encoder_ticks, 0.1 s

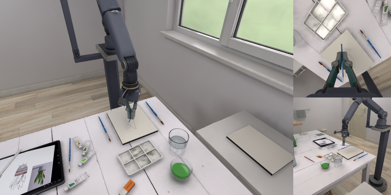R joints 21 52 16 88 -24 38 -134, 602 -105 118, 7 -5 -100, -64 -77 0, 2. Camera 1123 -309 600, -72 38 -57, 46 89 1
2291,2642,2225,3049,1780,2486,518,2

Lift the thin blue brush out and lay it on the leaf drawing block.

2322,2688,2230,3074,1779,2455,498,0
